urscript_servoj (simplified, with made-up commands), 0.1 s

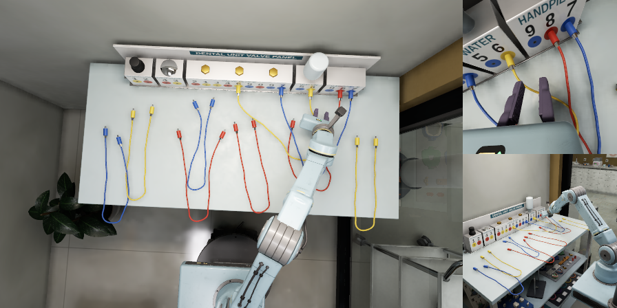R joints 16 45 -12 83 79 15 95, 748 -272 88, 74 -20 -64, -27 -96 -1, 25. Torso joints 538. Base. Camera 494 35 1264, 9 1 -100, 5 -100 0
servoj([0.2753, 0.7889, -0.2138, 1.4466, 1.3824, 0.2547, 1.6612])
rq_move(165)
set_torso([0.538])
set_base([0.000, 0.000, 0.0000])

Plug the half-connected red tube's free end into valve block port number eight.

servoj([0.2616, 0.7465, -0.1801, 1.5407, 1.6121, 0.1776, 1.4769])
set_torso([0.539])
set_base([0.000, 0.000, 0.0004])
